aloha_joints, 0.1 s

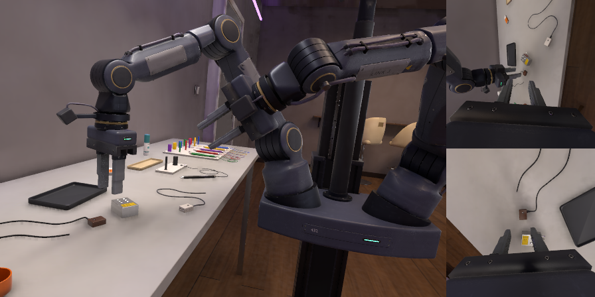R joints 35 23 -2 81 -17 65 -7, 411 -527 84, 0 0 -100, -41 -91 0, 42. L joints -38 53 16 70 22 42 25, 392 -324 214, -14 -78 -61, 9 60 -79, 34. Torso joints 474. Camera 942 -173 281, -96 -21 -16, -23 97 9
[-0.667, 0.917, 0.284, 1.227, 0.383, 0.737, 0.431, 0.30, 0.617, 0.398, -0.029, 1.412, -0.293, 1.132, -0.120, 0.38, 0.474]

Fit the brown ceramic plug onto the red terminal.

[-0.635, 1.012, 0.375, 1.182, 0.439, 0.642, 0.330, 0.30, 0.637, 0.469, -0.043, 1.374, -0.282, 1.092, -0.101, 0.38, 0.474]
